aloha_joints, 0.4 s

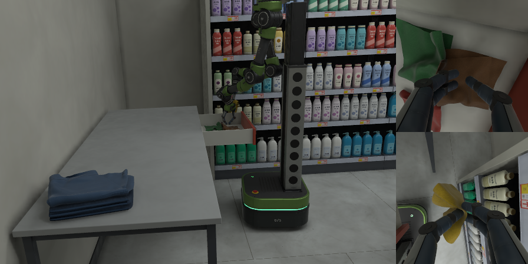R joints 42 -23 113 20 -97 38, 303 -387 833, 25 -34 -90, 8 -92 37, 0, tips 0 -5 144, 12 8 146, -12 8 146. L joints -47 12 59 27 -87 55, 340 -106 724, 15 2 -99, -96 -23 -15, 12, tips 0 15 145, 12 -14 147, -12 -14 146. Torso joints 718. Base. Camera 355 2466 1452, 8 -95 -30, -100 -7 -4
[-0.819, 0.217, 1.027, 0.477, -1.527, 0.959, 0.09, 0.000, 0.015, 0.145, 0.012, -0.014, 0.147, -0.012, -0.014, 0.146, 0.730, -0.401, 1.972, 0.351, -1.684, 0.662, 0.00, 0.000, -0.005, 0.144, 0.012, 0.008, 0.146, -0.012, 0.008, 0.146, 0.718, 0.000, 0.000, 0.000]

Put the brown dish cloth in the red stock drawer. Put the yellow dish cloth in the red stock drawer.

[-0.813, 0.252, 0.919, 0.479, -1.464, 0.920, 0.09, 0.000, 0.015, 0.145, 0.012, -0.014, 0.147, -0.012, -0.013, 0.146, 0.730, -0.401, 1.972, 0.351, -1.685, 0.662, 0.00, 0.000, 0.022, 0.127, 0.012, -0.014, 0.135, -0.012, -0.013, 0.136, 0.718, 0.000, 0.000, 0.000]
